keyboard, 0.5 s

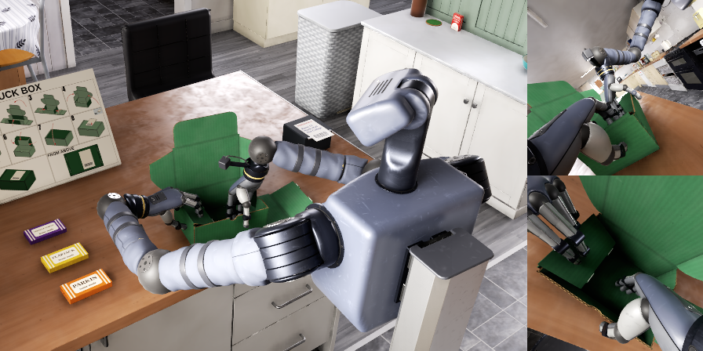R 4 1145 1428, 8 87 -48, -48 46 75, 77, tips 18 13 125, 22 106 124, 4 104 125, -12 104 122, -28 103 103. L -129 1125 1401, 54 79 29, -70 61 -38, 38, tips 15 -21 124, 24 -74 125, 6 -74 125, -10 -42 60, -22 -41 54. Base. Camera 2129, 3 57 82, 100 -6 0

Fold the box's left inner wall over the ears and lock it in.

R> z4 L> i6 l10 z6 thumb 0 5 0 index 0 -6 0 middle 0 -5 0 ring 0 1 0
